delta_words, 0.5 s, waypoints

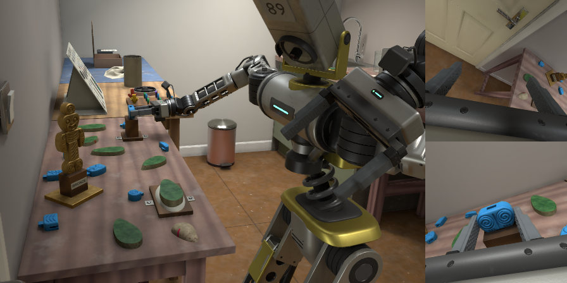R -273 415 1459, -95 7 -30, -29 11 95, 56. L 141 198 505, -73 68 -9, -43 -34 84, 110. Base. Camera 514, 1 33 94, 100 -4 0

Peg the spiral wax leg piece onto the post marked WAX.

R left 1 down 16 away 2 tipnear 1 tipright 1 close 10 L left 2 away 1 tipaway 0 B500500500
